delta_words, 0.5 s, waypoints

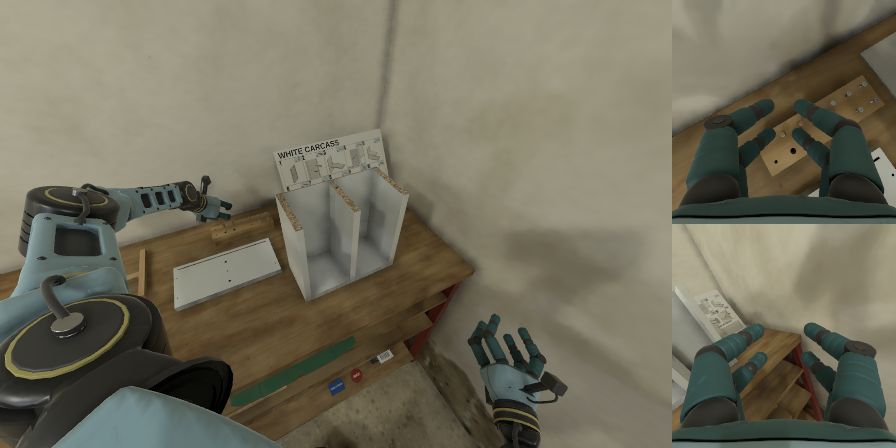R 330 498 225, 33 2 94, 90 30 -32, 40, tips 18 -28 131, 19 28 131, -19 28 131, -19 -28 131. L -394 564 664, 5 79 61, 100 0 -9, 19, tips 19 18 131, 19 -18 131, -19 -17 131, -19 17 131. Base. Head 34 43. Camera 656, 0 68 73, 100 0 0

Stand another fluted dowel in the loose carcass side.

R right 0 close 1t500500499i500500500m500500500r500500500 L left 1 down 31 open 1i500499499m500500500r500500500 B500500500
